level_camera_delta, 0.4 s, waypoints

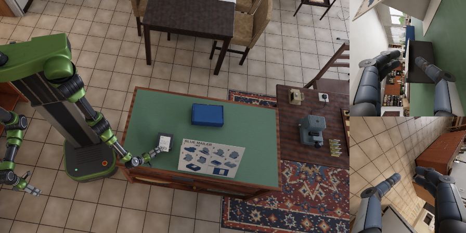R -777 1615 217, 64 69 -33, 62 -72 -31, 29, tips 0 -23 146, 12 23 147, -12 22 147. L -20 1721 530, 86 3 51, -3 100 -2, 30, tips 0 24 145, 12 -23 146, -12 -22 147. Base. Camera 1797, 5 90 43, 100 -5 0

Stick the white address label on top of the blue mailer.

R500500500500500500501t500500500i500500500m500500500 L503500501500500500494t500496500i500504500m500505500 B500500500
